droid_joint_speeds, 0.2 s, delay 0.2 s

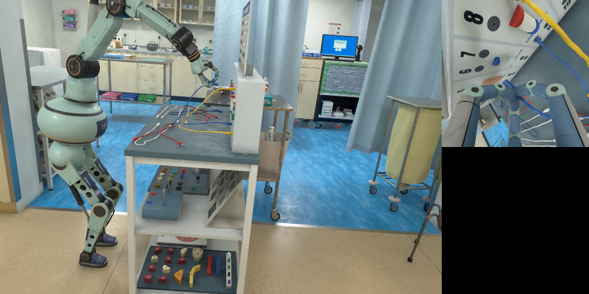R joints 23 26 83 47 47 122, 633 -136 1098, 55 30 -78, -81 -4 -59, 2, tips 0 -7 129, 9 3 133, -9 3 134. Torso joints 274. Base. Camera 687 -1699 1336, 0 94 -33, 100 2 7

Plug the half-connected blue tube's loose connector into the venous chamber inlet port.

[-0.08, 0.20, -0.42, -0.25, 0.04, 0.49, 1.00, 0.000, 0.000, 0.000, 0.000, 0.000, 0.000, 0.000, 0.000, 0.000, 0.000, 0.000, 0.000, 0.00]
